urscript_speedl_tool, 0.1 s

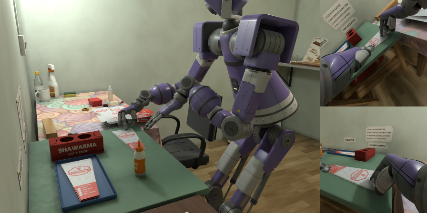R -164 444 1193, 1 76 -65, -83 -35 -43, 0, tips 21 44 80, 17 49 125, 6 43 74, -10 40 67. L 30 424 1136, 4 100 1, 96 -4 26, 29, tips 56 -104 74, 27 -143 97, 4 -153 102, -18 -145 97. Base. Camera 458, 0 27 96, 100 1 0

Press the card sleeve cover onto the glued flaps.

speedl(in_tool([0.000, 0.000, 0.000, 0.00, 0.00, 0.00]), a=5) # right
rq_move(255) # right
set_thumb([0.000, 0.000, 0.000]) # right
set_index([-0.001, -0.010, 0.000]) # right
set_middle([0.000, 0.000, 0.000]) # right
set_ring([0.000, 0.000, 0.000]) # right
speedl(in_tool([-0.166, -0.089, 0.006, 0.00, 0.00, 0.00]), a=5) # left
rq_move(177) # left
set_thumb([0.000, 0.000, 0.000]) # left
set_index([0.000, 0.000, 0.000]) # left
set_middle([0.000, 0.000, 0.000]) # left
set_ring([0.000, 0.000, 0.000]) # left
set_base([0.000, 0.000, 0.00])
